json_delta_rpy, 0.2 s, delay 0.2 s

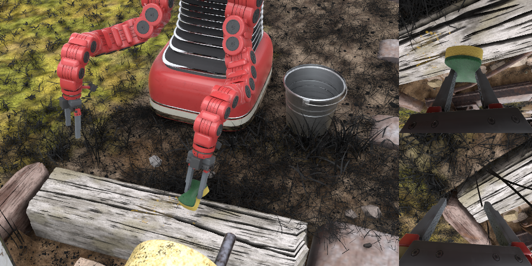R 584 -338 177, 20 -7 -98, 58 81 6, 80. L 697 176 144, 41 -8 -91, 19 98 0, 37. Camera 1652 580 1342, -69 -27 -67, -35 94 -2

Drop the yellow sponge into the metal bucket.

{"right": {"position": {"x": 0.0, "y": 0.0, "z": 12.4}}, "left": {"position": {"x": 0.3, "y": 0.0, "z": 12.2}, "grip": 0.44}}
